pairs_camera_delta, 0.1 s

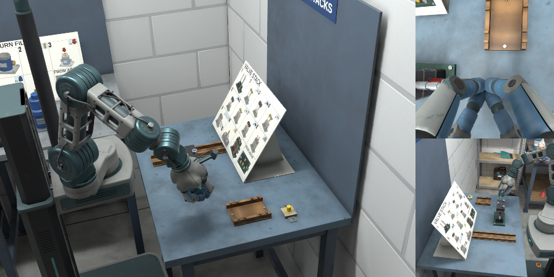R -17 168 1541, 36 58 73, -41 80 -44, 3, tips 0 -10 159, 11 0 159, 0 12 159, -9 0 159. Base. Camera 1080, -5 -84 -54

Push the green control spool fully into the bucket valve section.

position x=-7 y=-14 z=+22 rotation rx=+0.1 ry=-0.3 rz=+0.0 grip=-3 thumb thumb_x=+0 thumb_y=+23 thumb_z=-14 index index_x=-30 index_y=+0 index_z=-20 middle middle_x=+0 middle_y=-30 middle_z=-20 ring ring_x=+31 ring_y=+0 ring_z=-21 | base forward=+0 left=+0 turn_left=+0.0
